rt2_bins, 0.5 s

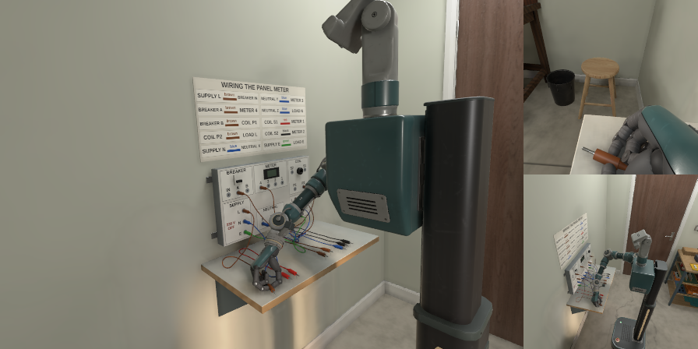R 345 93 -4, -50 14 -85, 25 97 1, 2, tips 18 33 105, 19 57 107, 6 43 73, -10 40 65, -21 40 59. Base. Camera -235 580 474, 76 -63 -15, -64 -76 -6

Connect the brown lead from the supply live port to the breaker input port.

0 128 128 129 128 128 128 255 128 131 127 129 126 127 128 128 124 128 128 124 128 128 126 128 128 128
